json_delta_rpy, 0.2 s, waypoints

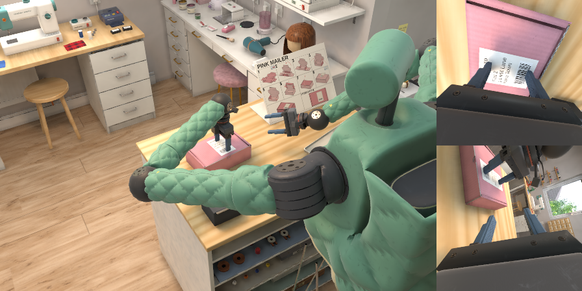R 703 -106 160, 68 68 -27, 34 4 94, 60. L 774 87 87, 2 0 -100, -100 -10 -1, 73. Base. Camera -520 751 1251, 70 -35 -63, -48 -88 -4

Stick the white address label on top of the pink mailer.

{"right": {"position": {"x": 0.5, "y": 0.0, "z": -0.4}, "rotation": {"roll": 0.0, "pitch": 0.1, "yaw": 0.1}}, "left": {"position": {"x": 0.2, "y": 0.8, "z": 13.2}, "rotation": {"roll": 0.1, "pitch": 1.0, "yaw": 0.0}, "grip": 0.67}, "base": {"forward": 0.0, "left": 0.1, "turn_left": 0.0}}
